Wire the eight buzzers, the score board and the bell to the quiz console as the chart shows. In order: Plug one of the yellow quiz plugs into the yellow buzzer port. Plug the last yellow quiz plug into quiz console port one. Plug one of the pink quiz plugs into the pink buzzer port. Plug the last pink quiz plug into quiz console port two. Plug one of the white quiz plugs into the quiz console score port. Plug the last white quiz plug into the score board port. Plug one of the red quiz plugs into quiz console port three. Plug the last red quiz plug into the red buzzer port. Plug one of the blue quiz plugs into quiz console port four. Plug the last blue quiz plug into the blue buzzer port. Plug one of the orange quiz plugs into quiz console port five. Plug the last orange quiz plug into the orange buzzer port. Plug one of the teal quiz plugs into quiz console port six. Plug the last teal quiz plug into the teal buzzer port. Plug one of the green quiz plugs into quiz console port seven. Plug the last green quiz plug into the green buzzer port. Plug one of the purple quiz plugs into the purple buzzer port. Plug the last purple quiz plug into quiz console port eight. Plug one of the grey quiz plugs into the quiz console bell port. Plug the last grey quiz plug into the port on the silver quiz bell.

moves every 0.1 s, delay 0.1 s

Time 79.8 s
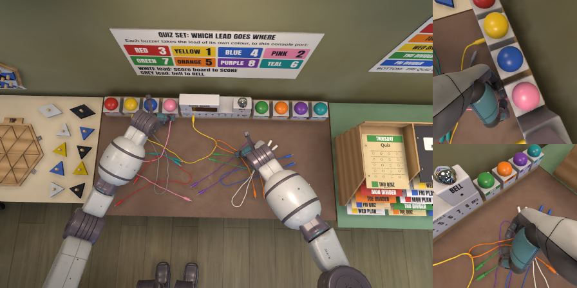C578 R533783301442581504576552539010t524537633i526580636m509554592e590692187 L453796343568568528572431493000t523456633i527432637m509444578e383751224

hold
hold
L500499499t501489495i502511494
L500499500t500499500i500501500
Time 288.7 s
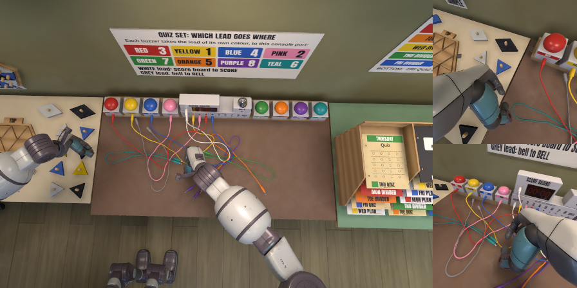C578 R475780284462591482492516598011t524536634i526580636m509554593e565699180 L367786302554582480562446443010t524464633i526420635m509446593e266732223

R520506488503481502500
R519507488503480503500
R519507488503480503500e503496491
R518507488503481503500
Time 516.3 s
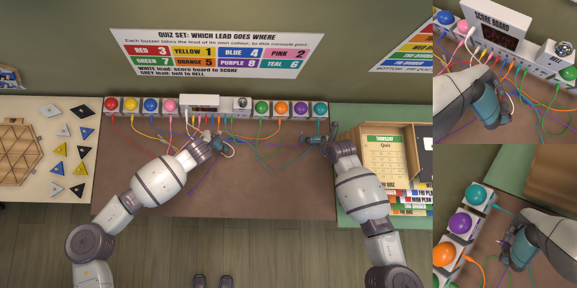C578 R603789318431565532571569513000t525543633i528568636m509556578e634708185 L514783308566574491551447432010t524464633i526420635m509445593e409712215

hold
hold
hold
hold
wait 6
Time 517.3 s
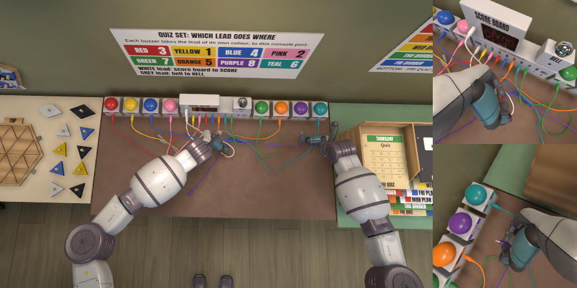C578 R603789318431565532571569513000t525543633i528568636m509556578e634708185 L514783308566574491551447432010t524464633i526420635m509445593e409712215

hold
hold
hold
hold
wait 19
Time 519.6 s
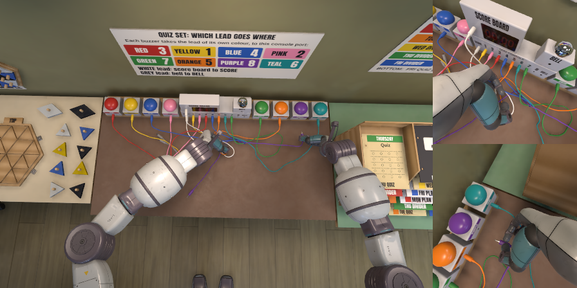C578 R603789318431565532571569513000t525543633i528568636m509556578e634708185 L514783308566574491551447432010t524464633i526420635m509445593e409712215

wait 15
R500500501498501498500
R499499502496503496500
R498497504493504493500
R498498504490505492500
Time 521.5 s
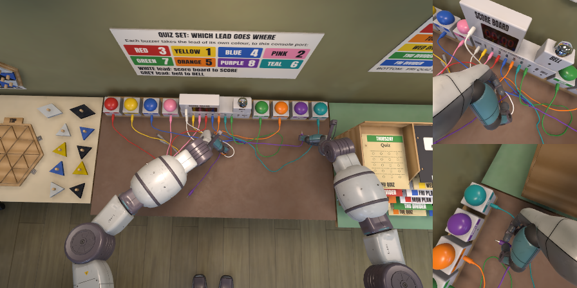C578 R603788319437572530576565505000t525543633i528568636m509556578e632706188 L514783308566574491551447432010t524464633i526420635m509445593e409712215

R497503506489506492500t501510495i501490494
R498510507491505493500t501512494i502488492
R498515506494503495500t501514493i502486491
R499516505e483504514
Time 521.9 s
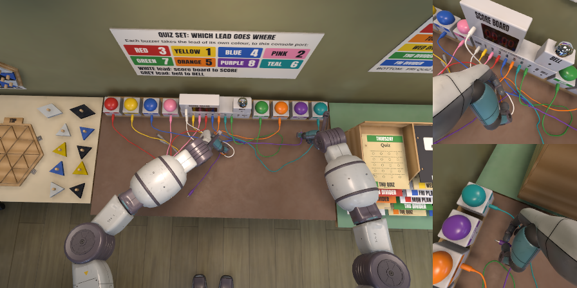C578 R602792321444579526581559494000t525543633i531568636m509556578e622706196 L514783308566574491551446433010t524464633i526420635m509445593e409712215

R499510503499501499500t501510495i498490494
Rt501509495
R500500500i499491494
R500500500500500500500
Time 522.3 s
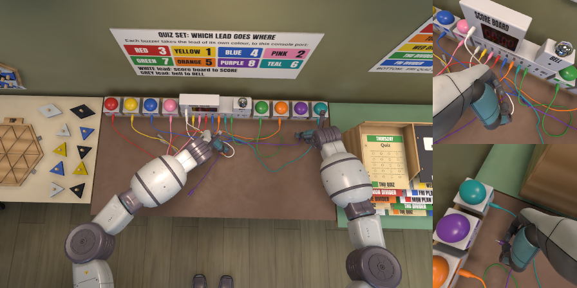C578 R602795321445580526581558493000t524543633i527568636m509556578e619706198 L514783308566574491551447432010t524464633i526420635m509445593e409712215

hold
R500500506
R501500515
R500500523500499500500
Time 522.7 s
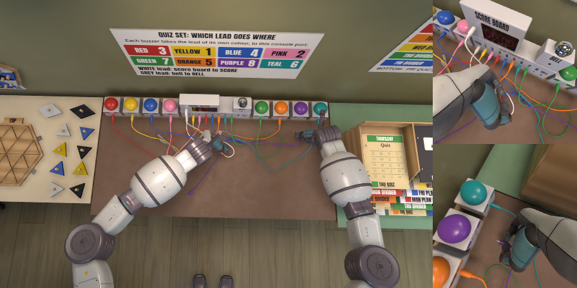C578 R603795325445579525581559493000t524543633i528568636m509556578e616707200 L515783308566574491551447432010t524464633i526420635m509445593e409712215

R499500525
R499500522t502511495i502489494
R500500515t502513494i502487492
R501500509t503515493i503485491
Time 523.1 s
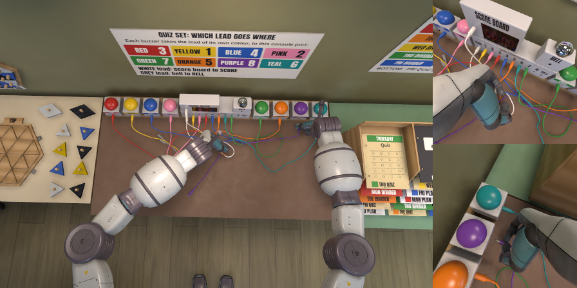C578 R602795333444579524581559494000t524543633i527568636m509556578e601709208 L514783308566574491551446433010t524464633i526420635m509445593e409712215

R501499506i503486491
R501499506t502511495i502490494
R500500506t502509495i502491494
R499501506
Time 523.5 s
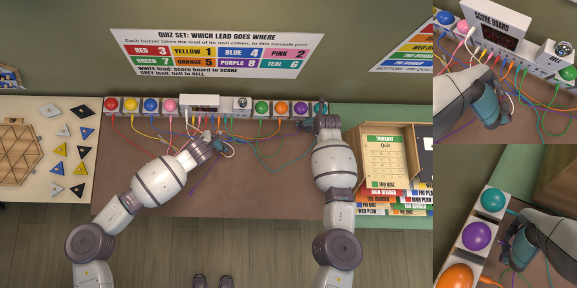C578 R603795335444579525581559494000t524543633i528568636m509556578e593709211 L514783308566574491551447432010t524464633i526420635m509445593e409712215

R499500506
Re468500510
Rt502512495i502489494
Rt502513494i502487492
